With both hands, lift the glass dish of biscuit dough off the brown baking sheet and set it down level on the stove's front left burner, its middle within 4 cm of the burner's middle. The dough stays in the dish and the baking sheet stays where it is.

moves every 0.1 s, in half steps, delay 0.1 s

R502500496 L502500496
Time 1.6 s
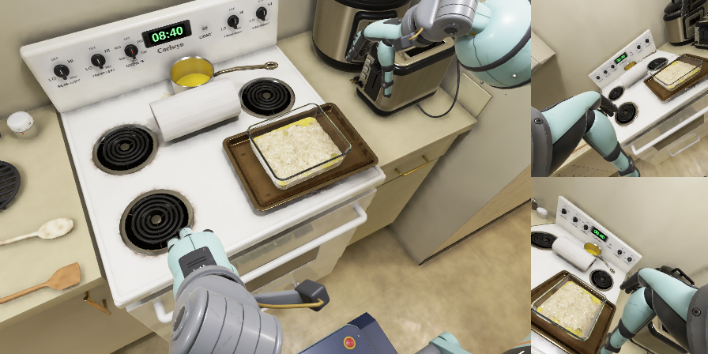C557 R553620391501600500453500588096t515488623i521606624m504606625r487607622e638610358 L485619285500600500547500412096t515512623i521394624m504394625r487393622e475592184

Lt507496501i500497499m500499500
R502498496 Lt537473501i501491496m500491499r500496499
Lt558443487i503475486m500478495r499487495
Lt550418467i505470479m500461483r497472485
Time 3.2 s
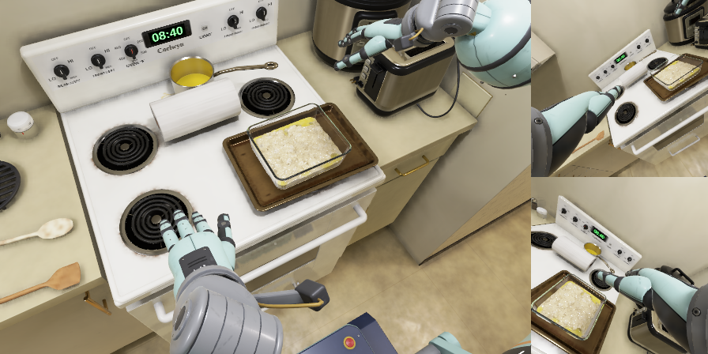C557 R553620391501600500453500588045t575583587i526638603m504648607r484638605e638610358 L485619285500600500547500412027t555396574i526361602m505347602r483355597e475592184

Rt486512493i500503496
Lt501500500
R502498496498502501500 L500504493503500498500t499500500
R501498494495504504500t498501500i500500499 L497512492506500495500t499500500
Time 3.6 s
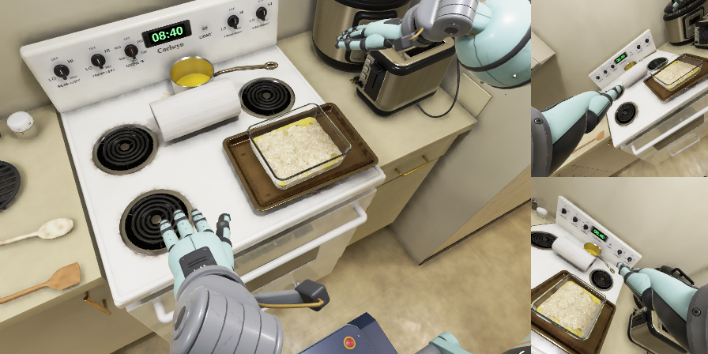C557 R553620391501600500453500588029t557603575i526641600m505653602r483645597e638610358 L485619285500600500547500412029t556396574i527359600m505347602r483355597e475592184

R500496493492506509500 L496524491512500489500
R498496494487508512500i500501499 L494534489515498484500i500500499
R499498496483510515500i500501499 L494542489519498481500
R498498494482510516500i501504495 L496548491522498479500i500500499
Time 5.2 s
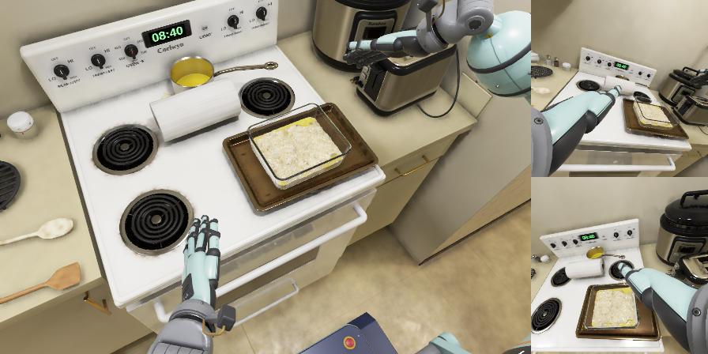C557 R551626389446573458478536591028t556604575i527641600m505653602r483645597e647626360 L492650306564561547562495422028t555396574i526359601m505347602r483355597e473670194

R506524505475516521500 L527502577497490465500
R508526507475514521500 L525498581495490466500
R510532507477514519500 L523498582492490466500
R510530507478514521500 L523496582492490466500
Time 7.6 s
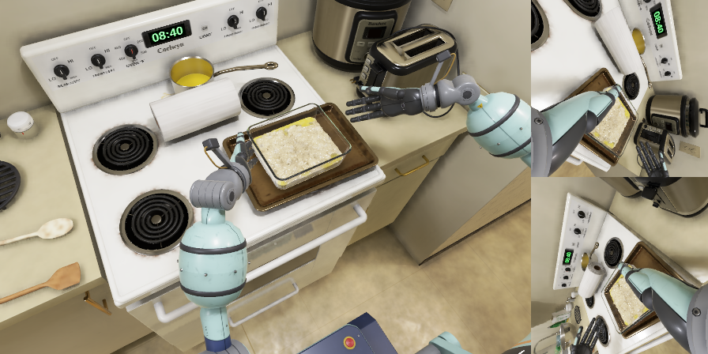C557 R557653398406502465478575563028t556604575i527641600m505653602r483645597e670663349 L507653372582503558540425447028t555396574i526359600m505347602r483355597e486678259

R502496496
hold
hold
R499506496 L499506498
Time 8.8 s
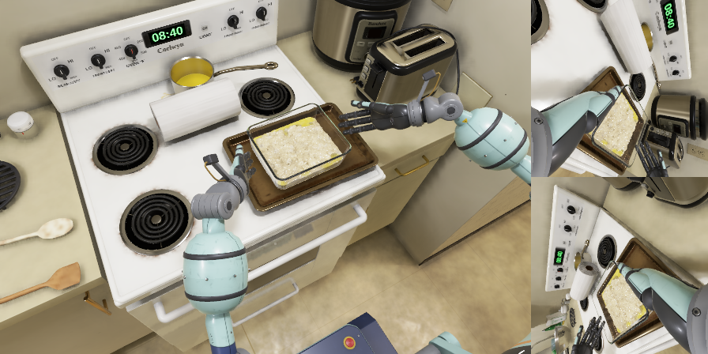C557 R555667399406502466479575563028t556604575i527641600m505653602r483645597e669669346 L506667374582502557539425446028t555396574i526359600m505347602r483355597e489683256

R485520493 L515520507
R482510489 L519512509
R479502485 L522502509
R478496484 L526498508
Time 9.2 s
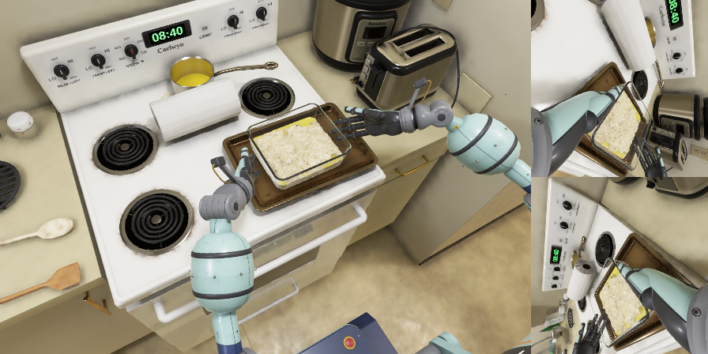C557 R551671398406502466479575563028t556604575i527641600m505653602r483645597e666671346 L510671376582502557539425446028t555396574i526359600m505347602r483355597e491685257

R479498481 L529496509
R478498477i500502497m500500499 L530498507
R473498473i500501498m499500500r500500501 L536498505m499501501
R469496471i499497503m499498503 L539496506i500503503m499503503
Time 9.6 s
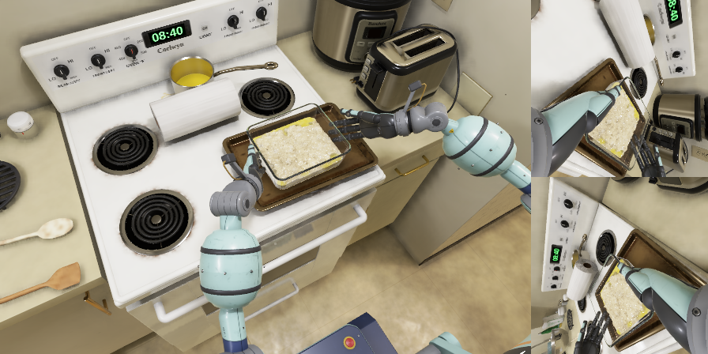C557 R548671395405504468481574564032t556604575i528645596m506656598r483646596e665671346 L514671378581504558541426447032t555396574i527356596m505344598r483354596e493685259

R469494471i499498501m498497504r499497503 L540494508i500502501m498503504r499502503
R471488471i499496504r498497503 L538488507i499504504m498506508r498503503
R475478473i499495504m497494507r498497504 L535478507i499505505m498507509r498504505
R479468475i499495505m497494508r498493508 L531468505i499505505
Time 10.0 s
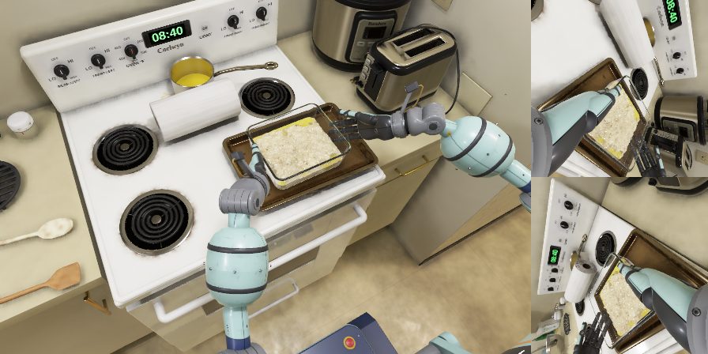C557 R545670394405507471485574566035t556604575i527648590m505660594r482650591e664670347 L516670379579507561545426450035t555396574i527352591m505341594r483351592e494685260

R482458476i500493507 L531456502506512491500i501506505m499507509
R484450475i502493508m500490513r501491511 L530448500i503506506r501506508
R484444475i503491510m502488515 L529448499m501511514r502508511
R483452477i503491510m503487516r503490512 L528454497i504508509r503511514
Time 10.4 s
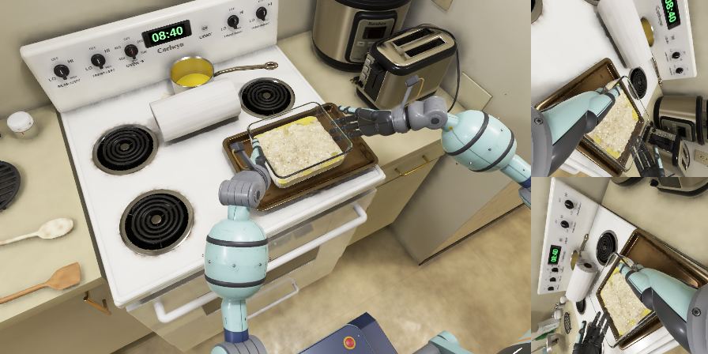C557 R545666394405507470486576564036t556604575i523649588m502661591r479651589e664668348 L516665380579507560544425451036t555396574i524351588m502339592r480349589e493683262

R483462477i504490512m503486516r504489513 L526462498i504510511m502514517r503512514
R483470477m503485517r504489514 L527470500i504511512m503514517r504513515
R482474476i505490512m503484518r504489514 L530476500i504509511r504513515
Ri505490512m503484518r504488514 Li504509511m503514516r503511513
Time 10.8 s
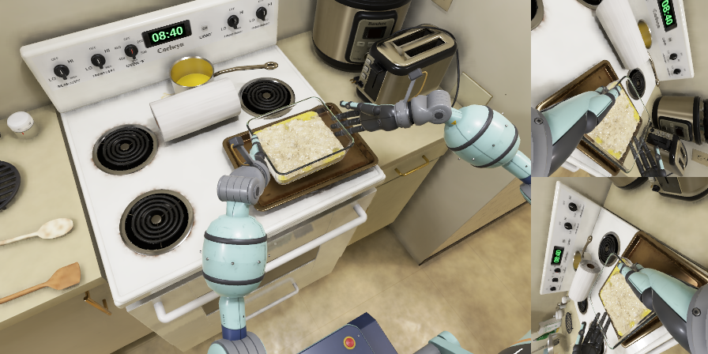C557 R545662394405508471487576564034t556604575i525647590m503659594r481649591e663666349 L516662379579508561545424452034t555396574i526353591m503341595r481351592e492681263

Rm502483518r504487515 Lm502515517r503512513
Ri504490512m502483518r503486515 Li503512513m502516518r503514515
Ri503490512m501483518r503485516 Li503512513m502517518r503515515
Rm501483518r503485516 Li503512513m502518519r503515515
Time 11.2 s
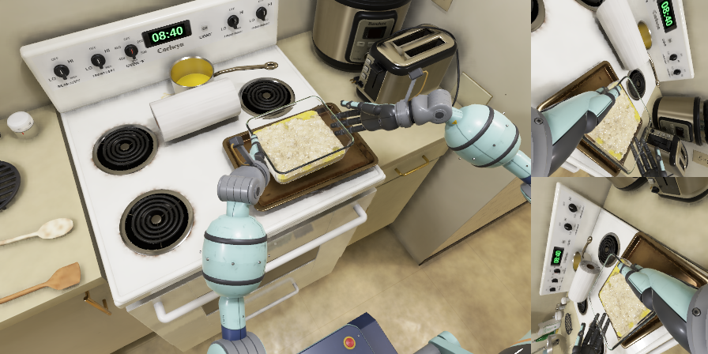C557 R546662395405509471487576564033t556604575i527646593m505657596r482648594e663666349 L515662379579509561545425452033t555396574i527354592m504342596r482352594e492681263

Ri503489512m501483518r503484516 Lm502519519
Ri503488513m501481519r502485515 Li502512512m501520519r502514514
R475476469m501480519 L533478498i502511512m501521520r502514514
R465472463i502488512m500479520 L525474494i502510510m501522520r502515514
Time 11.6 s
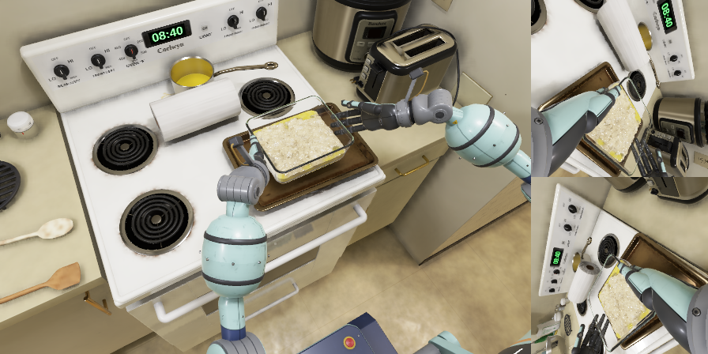C557 R546662395405509472488575565031t556604575i527644596m505655599r483646597e664665350 L515662379578510561546425453032t555396574i528356595m505344599r483354596e492681263

R452470456m500479519r502486513 L513470488i502510510r502514514
R438468449m500479519r502486513 L501468482i502510510m501522519
R425468439r502486513 L488468474i502510511m501522519r502514513
R413470433i502490509m500479518 L476470468i501510511m501522519
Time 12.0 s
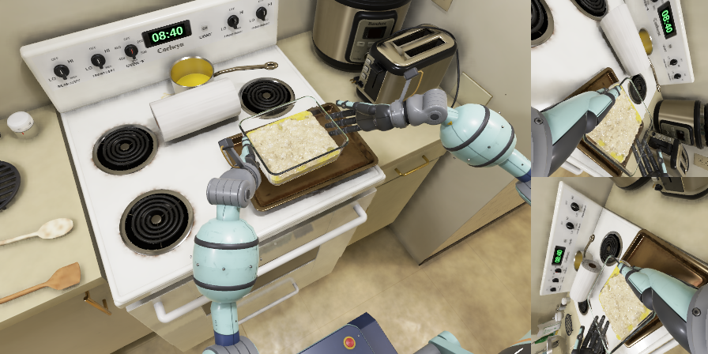C557 R540660392404510472489575565029t556604575i527643598m505654601r483644598e661665350 L509660376578510562547425453030t555396574i528357596m505346600r483355598e489680261

R401474424 L466474461i501510510m501522519
R389476418m500479518r502487512 L454476454i501509509r502513512
R382478411 L446478450i501508508m501522519r502512511
R378476409i501491508r502487511 L442480448i501509508
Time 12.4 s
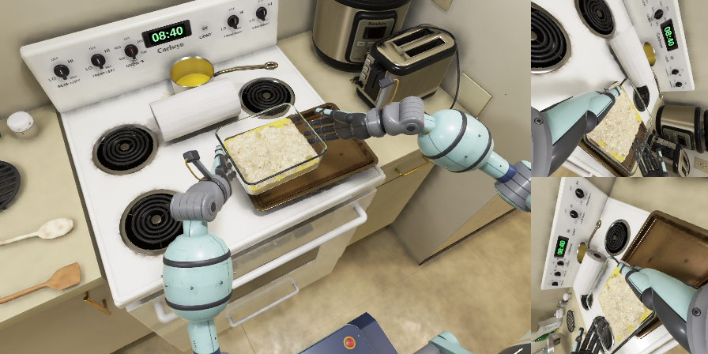C557 R525660384404510473489575565029t556604575i527642598m505653602r483644598e649665352 L493659367578510562547425453030t555396574i527357598m504346601r482356599e483678253

R380476407e383516479 L442482448
R381478406r502488511 L442482448i501509508
R381478406i502491509r502487512 L443482450r502511511
R381476406 L442482451i501509509m501523520r502511510
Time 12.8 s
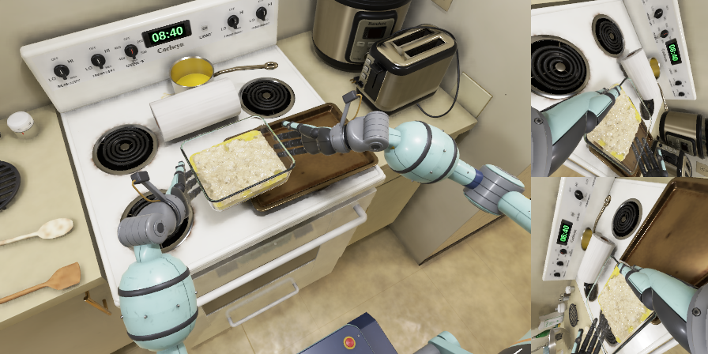C557 R505660373404510473489575565029t556604575i527642598m504654602r482644598e631667350 L473659355578510562547425453030t555396574i527357597m504346601r482356599e477676243

R381476406r502487512 L440482450i501508509
R382476403i502492508 L440482450
R383478402 L442484451r503510510
R383482402i502492508e398472456 L442488451m502524521
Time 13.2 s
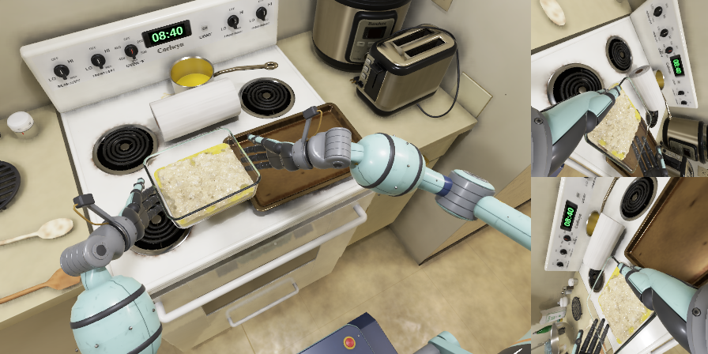C557 R484660361404510473489575565029t556604575i527643597m504654602r482644598e613664345 L453659343578510562547425453031t555396574i527356597m504345601r482356598e472671237

R388484406i502492508r502488512e408454463 L444492454i501508509m502525521
R399488410e417450465 L456498460i501508508
R413490415i502492508e425452463 L468502467i501510510
R427496422497482517500e434460461 L481510474i501512511m502526522
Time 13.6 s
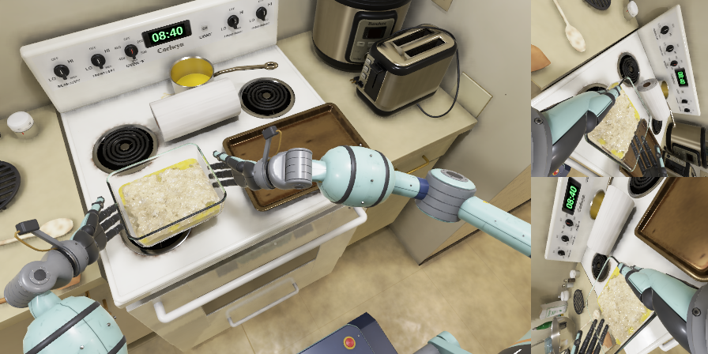C557 R465663351404510473489575565029t556604575i527643597m504654601r482645598e597656340 L435661333578510562547425453031t555396574i527356597m504345600r482355598e468665234

R439498428e442468461 L493512480i501509509
R451500434i502492508m501478519e450480462 L506514488513516488500m502527522r502510510
R462498439496484518500r503488512e459488465 L516512495
R475496446e470496473 L527508503r502510509
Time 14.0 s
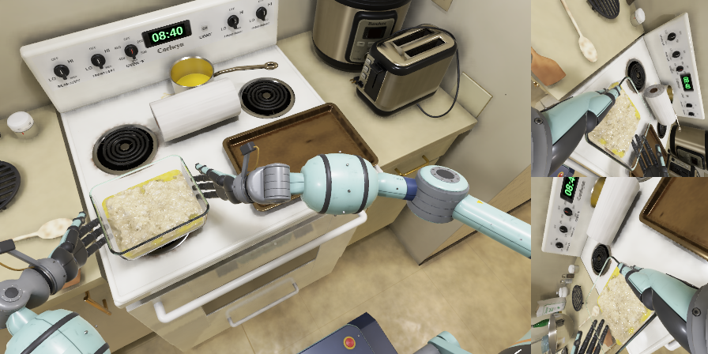C557 R457668346405511472489574566030t556604575i527643597m504654601r482645598e589649336 L426666327578510562546425453030t555396574i527357597m504346601r482356599e467662234

R483492450e478502477 L535506507m501527522
R489492451r503488511e480508480 L539504509r502509508
R488492450r503487512e483504480 L539502509m501528522
R488492450m501477519r503488511e481504481 L537500510i501509508
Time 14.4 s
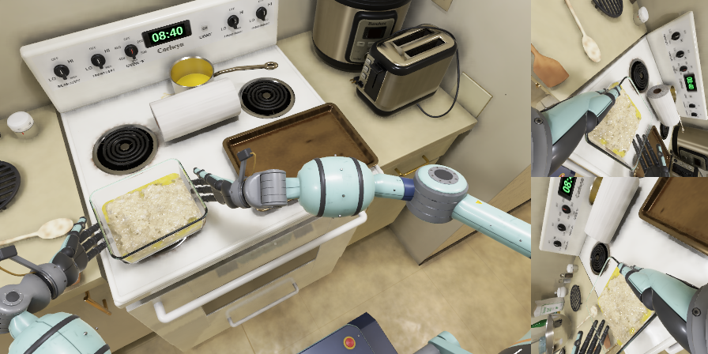C557 R456672346405511472489574567030t556604575i527643597m504654601r482645597e587647335 L425670327578510562546425453030t555396574i527357597m504346601r482357599e467662234

R488490450r502487512e482510479 L537498510
R489494451e482514479 L540498510
R489494451i500494507m498478518 L540496510
R486492451i499494506m497478518r499488511
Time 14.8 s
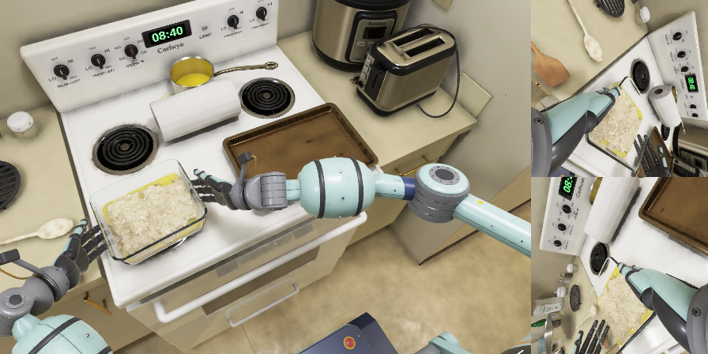C557 R456673346405511472488573568028t556604575i529642599m507653603r485644598e587646335 L425672326578510562547425453029t555396574i528358597m506347602r484358600e467663234

Ri498495505 Li499507508
Ri497495506m496479518r498488511 Li498507508r500506506
Ri497496505m495479518r497488511
R487492455487486517500i496495505 L537492513511516487500m499526520r499505505
R489492461489488513500i496495505m495479518r497488511 L531492515509514488500i497507507m498526520r499504504
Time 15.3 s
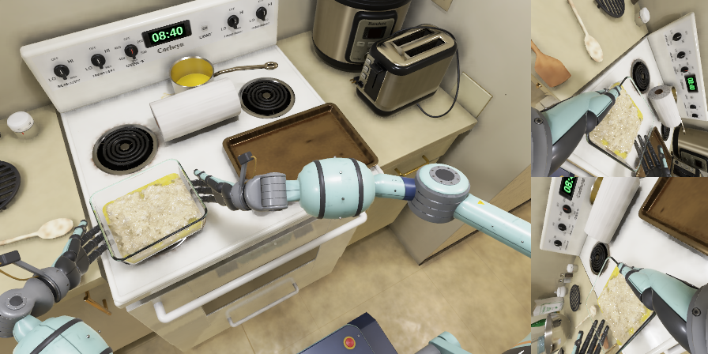C557 R456673346405511472488572568029t556604575i529643598m507653602r485644598e587646335 L425673326578510562547426453029t555396574i528358598m506347603r484358601e467664234

R492492469490492510500i497496504m495479517r497489511 L522494516507510492500i497506506r499503503
R498496477492496506500i498497503m495481515r497490509 L512496516505508496500r499502502
R504498485492498503500i500498501m497482514 L505496514503504498500i498504504r499500500
R510500493496498501500i501500499m498483513r500493506 L496498508502500499500i499503503r499497497
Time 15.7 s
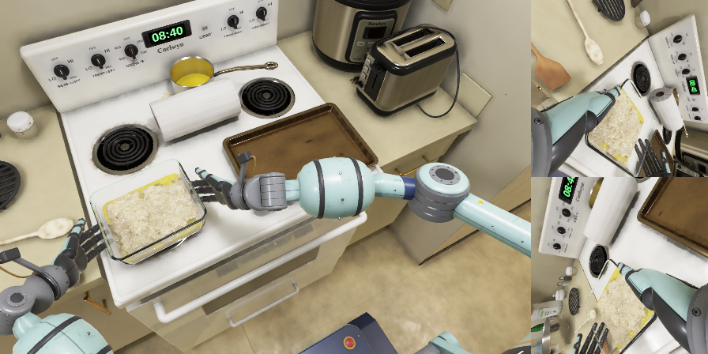C557 R456673347404513475492572569024t556604575i524638603m503648608r481639603e587645335 L424673328576512563550426454025t555396574i526361602m504352607r483360603e467663235

R514500502498500497500i501502497m499484512r501497503 L488498501500498503500m502521515r500495495
R519498506499502496500i502505494m500488509 L488494497500496503500i502495495m503516511
R522490506501504494500i502506493m501494504r502507494 L488486491501494504500i502493493m503507505
R522478503502506496500r502509492 L491476487499494506500m503500501r500499499
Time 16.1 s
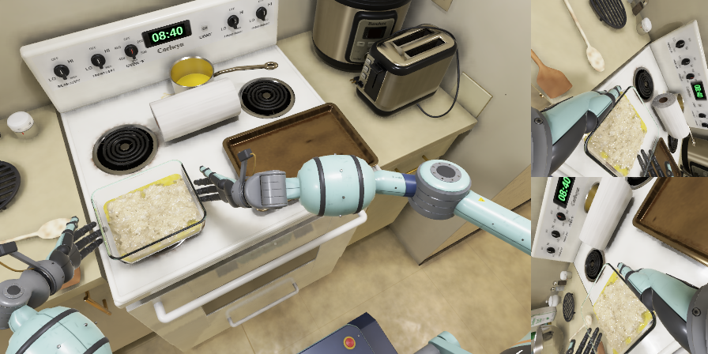C557 R458674349404517478497573569017t556604575i525636605m501636617r481634608e587644336 L419674329573517566554427459017t556396574i525363603m503366619r482356599e466660237

R522464499502506496500i501505495m503511492r501508492 L494462482498494504500m501493496
R523446488i500504495m503515489r500505494 L500446473i500499499m500484488
R525430477m502513489e509448516 L508432464m499483485
R528424460i500503496m501508492e508444514 L517422455m499487488
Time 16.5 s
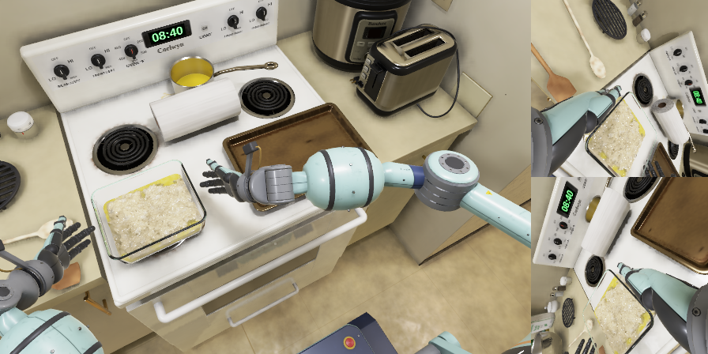C557 R462667350404520482502572570023t556604575i527641601m504643612r482643599e590640339 L417667327570520568558428462022t556396574i527357597m505361616r482355598e465658234

R528424454m500506493e507456510 L522424452m499493492
R526434454e504468505 L523432453m500496496
R520450463 L520450460
R513464473 L515464474
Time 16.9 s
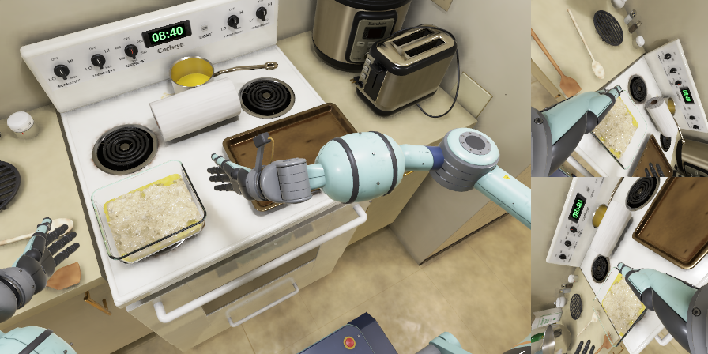C557 R467652342404520482502572570027t555604575i526641601m504652603r482645597e593628343 L421652318570520568558428462029t555396574i527356597m504347603r482355598e463656226

R508482484 L511482484
R506490491 L506492491
hold
hold
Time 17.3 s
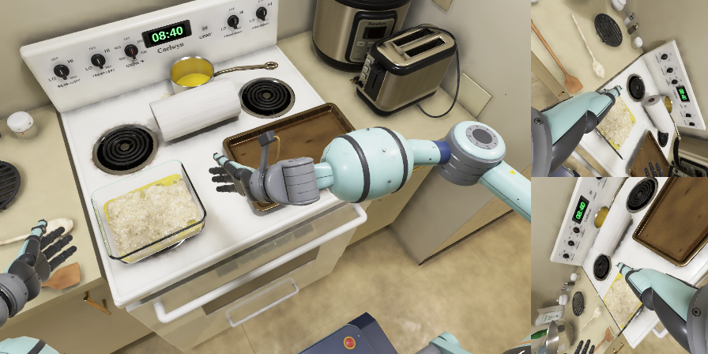C557 R469647338404520482502572570028t555604575i526641600m504653602r482645597e594625343 L422646315570520568558428462030t555396574i527356597m504346602r482355598e463655223

hold
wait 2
R503500498 L505500496
hold
R502500496 L505500496
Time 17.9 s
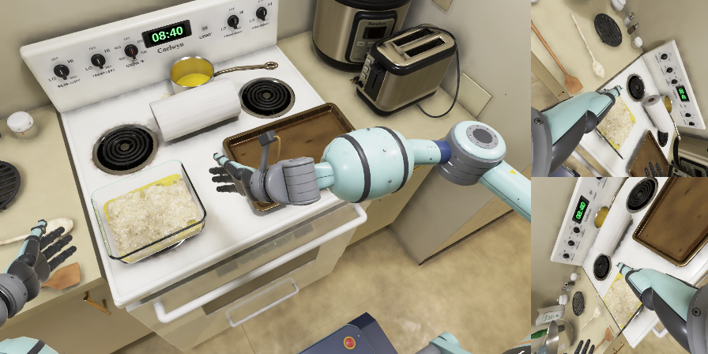C557 R469647338404520482502572570028t555604575i526641600m504653602r482645597e594625343 L422646315570520568558428462030t555396574i527356597m504346602r482355598e463655223

R502500496
hold
hold
hold
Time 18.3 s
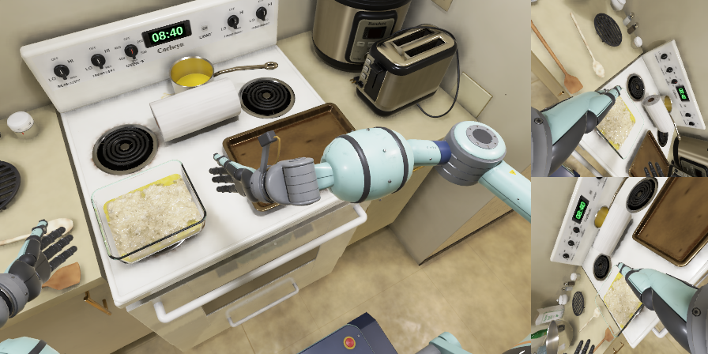C557 R469647338404520482502572570028t555604575i526641600m504653602r482645597e594625343 L423646315570520568558428462030t555396574i527356597m504346602r482355598e463655222

hold
hold
hold
hold
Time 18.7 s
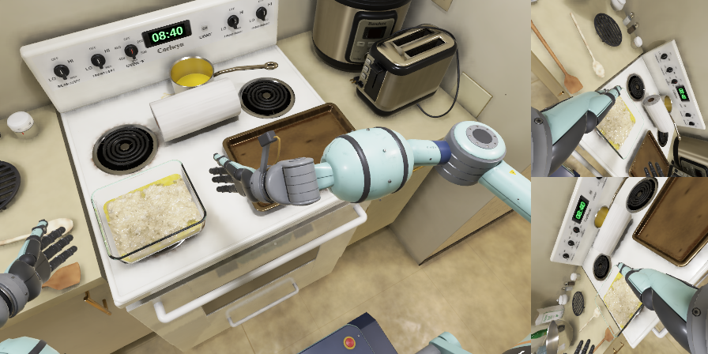C557 R469647338404520482502572570028t555604575i526641600m504653602r482645597e594625343 L423647315570520568558428462030t555396574i527356597m504346602r482355598e463655222

done
